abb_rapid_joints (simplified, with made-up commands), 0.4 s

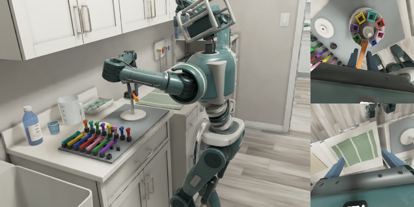R joints 164 53 -126 91 -49 116 -146, 346 -331 419, 0 0 -100, 0 100 0, 110. L joints 112 39 -101 111 107 -87 -151, 408 136 172, 0 0 -100, -64 -76 0, 26. Torso joints 421. Base. Camera -471 1254 680, 51 -77 -37, -85 -53 -6
T_ROB_R: MoveAbsJ [163.6,52.8,-126.5,91.3,-49.1,115.7,-146.0], v10, fine, tool0;
T_ROB_R: g_MoveTo 110.0;
T_ROB_L: MoveAbsJ [112.2,39.2,-100.8,110.6,107.4,-87.5,-150.8], v10, fine, tool0;
T_ROB_L: g_MoveTo 25.7;
Set_torso [420.7];
Set_base [0.0,0.0,0.0];

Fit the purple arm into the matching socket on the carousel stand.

T_ROB_L: MoveAbsJ [113.8,40.0,-99.5,110.0,109.3,-89.7,-149.9], v50, fine, tool0;
Set_base [-0.1,0.1,0.0];
